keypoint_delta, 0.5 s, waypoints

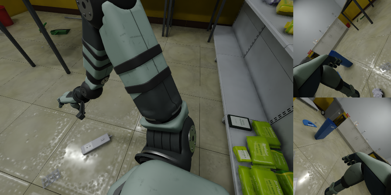R -325 459 318, -25 97 6, -94 -26 20, 81, tips 13 -10 103, 18 89 104, 3 90 105, -11 90 102. L -494 462 -101, -21 97 14, 82 25 -52, 81, tips 13 10 103, 18 -89 104, 3 -89 105, -11 -90 102. Base. Head -68 50. Camera 942, 0 77 64, 100 0 0

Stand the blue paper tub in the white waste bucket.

R500500500 L500501499 B501474518
